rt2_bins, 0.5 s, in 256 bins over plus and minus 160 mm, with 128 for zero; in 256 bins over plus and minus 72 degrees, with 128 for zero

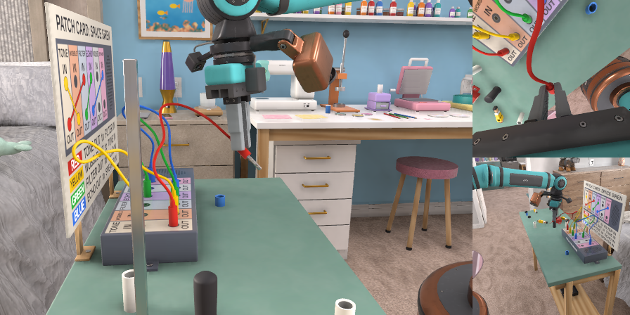R 757 291 169, -10 4 -99, -38 -92 0, 13. Camera 725 934 300, 6 -97 -24, -100 -6 1

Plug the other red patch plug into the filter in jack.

0 211 120 171 110 86 140 255
